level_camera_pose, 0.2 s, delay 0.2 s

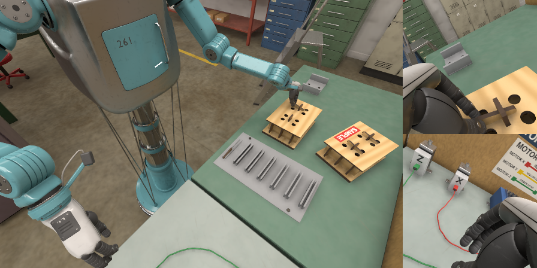R -215 470 112, 12 99 8, 56 0 -83, 23, tips 15 28 124, 21 65 126, 4 66 125. L 419 598 726, 27 95 -15, -63 6 -78, 0, tips 16 -38 125, 17 -55 126, 6 -44 67. Base. Camera 1587, -2 74 67, 100 2 0
R446618278512599508556500417023t500500500i500500500m500500500 L605650431527595485437506422000t500500500i500500500m500500500 B500500500

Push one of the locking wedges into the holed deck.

Ri500499500 L607650430531594483437507422001t501495499i501505498
